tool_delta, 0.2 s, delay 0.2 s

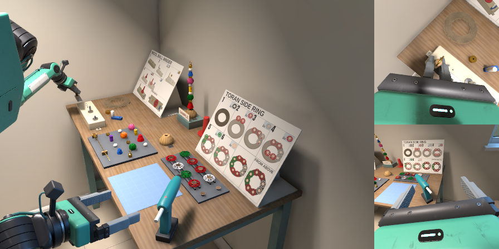R -152 477 528, 74 19 64, 67 -13 -73, 110. L -605 621 1596, 33 76 57, 87 0 -50, 12. Base. Camera 742, 0 46 89, 100 0 0

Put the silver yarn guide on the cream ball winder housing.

R500500500500500500500 L508498518501500499488 B500500500
